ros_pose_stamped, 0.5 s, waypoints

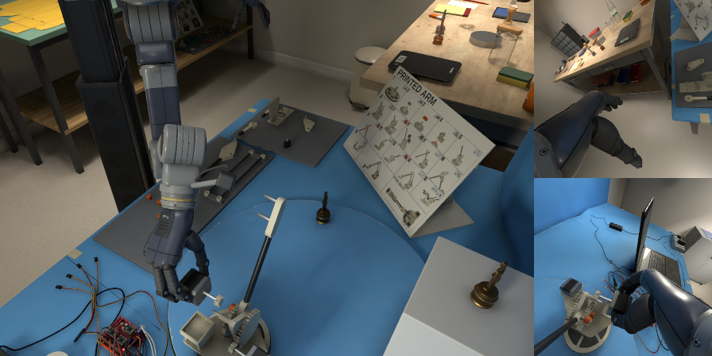R 163 -692 213, 27 -15 -95, -59 -81 -4, 36, tips 16 20 124, 24 71 125, 6 72 125, -10 43 56, -22 42 51. L 316 392 252, 0 0 -100, -100 0 0, 96, tips 15 12 123, 21 -106 124, 4 -106 125, -13 -107 122, -28 -104 102. Base. Camera 260 -1132 816, 6 76 -65, 100 -8 -1
right_pose: {position: {x: 0.1632, y: -0.6916, z: 0.2134}, orientation: {x: 0.938, y: -0.310, z: 0.151, w: 0.029}}
right_gripper: {position: 0.0362}
right_thumb: {thumb_x: 0.0156, thumb_y: 0.0204, thumb_z: 0.1244}
right_index: {index_x: 0.0243, index_y: 0.0715, index_z: 0.1255}
right_middle: {middle_x: 0.0064, middle_y: 0.0718, middle_z: 0.1249}
right_ring: {ring_x: -0.0104, ring_y: 0.0434, ring_z: 0.0556}
right_little: {little_x: -0.0218, little_y: 0.0415, little_z: 0.0510}
left_pose: {position: {x: 0.3163, y: 0.3915, z: 0.2523}, orientation: {x: -0.707, y: 0.707, z: 0.000, w: 0.002}}
left_gripper: {position: 0.0960}
left_thumb: {thumb_x: 0.0150, thumb_y: 0.0120, thumb_z: 0.1231}
left_index: {index_x: 0.0211, index_y: -0.1057, index_z: 0.1242}
left_middle: {middle_x: 0.0040, middle_y: -0.1062, middle_z: 0.1253}
left_ring: {ring_x: -0.0126, ring_y: -0.1069, ring_z: 0.1215}
left_little: {little_x: -0.0281, little_y: -0.1044, little_z: 0.1022}
base: {forward: 0.0000, left: 0.0000, turn_left: 0.000}

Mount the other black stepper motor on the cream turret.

right_pose: {position: {x: 0.1596, y: -0.7138, z: 0.1705}, orientation: {x: 0.933, y: -0.326, z: 0.147, w: 0.036}}
right_gripper: {position: 0.0217}
right_thumb: {thumb_x: 0.0190, thumb_y: 0.0494, thumb_z: 0.1164}
right_index: {index_x: 0.0225, index_y: 0.0558, index_z: 0.1215}
right_middle: {middle_x: 0.0053, middle_y: 0.0582, middle_z: 0.1207}
right_ring: {ring_x: -0.0106, ring_y: 0.0437, ring_z: 0.0554}
right_little: {little_x: -0.0214, little_y: 0.0415, little_z: 0.0510}
left_pose: {position: {x: 0.3163, y: 0.3916, z: 0.2523}, orientation: {x: -0.707, y: 0.707, z: 0.000, w: 0.002}}
base: {forward: -0.0001, left: -0.0002, turn_left: 0.000}
